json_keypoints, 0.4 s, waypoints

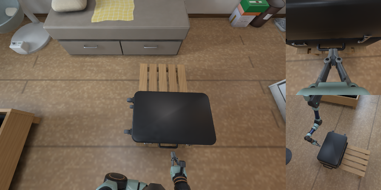R 314 -148 449, 48 52 -71, 73 -68 -1, 0. Base. Camera 237 42 1210, 24 27 -93, 75 -66 0
{"arm": {"points": [256.3, -210.4, 533.8, 306.7, -141.1, 449.1, 321.3, -154.8, 449.0]}, "base": [0.0, 0.0, 0.000]}

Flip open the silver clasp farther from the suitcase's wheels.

{"arm": {"points": [314.8, -256.3, 535.5, 365.7, -187.8, 450.6, 380.3, -201.6, 450.6]}, "base": [-0.1, 0.0, 0.000]}
